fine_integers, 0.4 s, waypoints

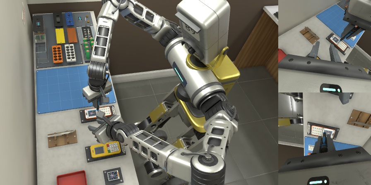R 423 -71 115, 0 0 -100, 94 34 0, 16. L 461 43 139, 37 -67 -64, -88 -48 0, 34. Base. Camera 572 534 1006, -30 -54 -78, -93 34 12
42279,-7081,11532,-18025,-25707,1,1570,46083,4278,13919,21652,-12788,10078,3416,0,0,0

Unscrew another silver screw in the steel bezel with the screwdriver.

42174,-7147,11616,-24076,-20146,-22,26,46076,4220,13889,21654,-12791,10070,3416,0,-2,-3
